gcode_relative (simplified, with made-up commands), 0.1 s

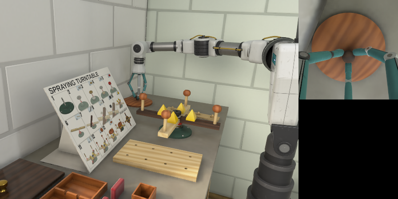R 749 -344 837, 0 0 -100, -100 1 0, 23, tips 0 -17 198, 15 8 198, -16 10 199. Base. Camera 178 943 1270, 34 -89 -30, -93 -37 5

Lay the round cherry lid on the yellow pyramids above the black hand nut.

G91 G1 X-2.2 Y2.0 Z10.6 A0.0 B0.0 C0.0 S7.9
